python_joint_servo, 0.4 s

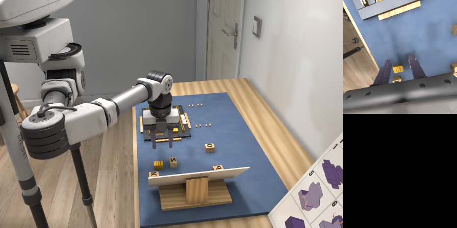R joints 75 94 -87 140 -85 88 -38, 552 -22 76, 0 1 -100, 97 23 1, 43. Torso joints 657. Base. Camera 744 -839 677, -16 85 -50, 98 18 -3
arm.servo_j([1.301, 1.647, -1.524, 2.442, -1.486, 1.535, -0.666])
arm.gripper.move(0.043)
torso.move(0.657)
base.move(0.000, 0.000, 0.000)

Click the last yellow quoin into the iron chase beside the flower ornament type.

arm.servo_j([1.451, 1.636, -1.556, 2.432, -1.520, 1.530, -0.807])
torso.move(0.656)
